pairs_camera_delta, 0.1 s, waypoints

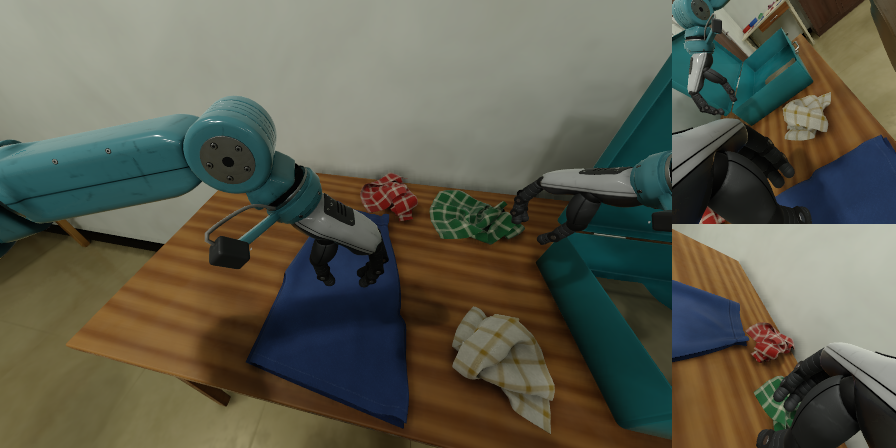R 334 5 402, -3 67 74, -33 -70 63, 32, tips 15 24 124, 21 70 125, 4 71 125. L 16 77 340, 0 73 68, -100 5 -6, 33, tips 15 -23 124, 21 -71 125, 4 -70 125. Base. Head -9 43. Camera 480, 0 -73 -68

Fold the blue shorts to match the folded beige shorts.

R: position x=+0 y=+0 z=+0 rotation rx=-0.1 ry=+0.1 rz=+0.0 thumb thumb_x=+0 thumb_y=-1 thumb_z=+0 index index_x=+0 index_y=+0 index_z=+0 middle middle_x=+0 middle_y=+0 middle_z=+0 | L: position x=+1 y=-1 z=+1 rotation rx=+0.2 ry=+0.5 rz=-0.1 grip=+1 thumb thumb_x=+0 thumb_y=+0 thumb_z=+0 index index_x=+1 index_y=+0 index_z=+0 middle middle_x=+0 middle_y=-1 middle_z=+0 | base forward=+31 left=+50 turn_left=-12.1 | head pan=+0.1 tilt=+0.2
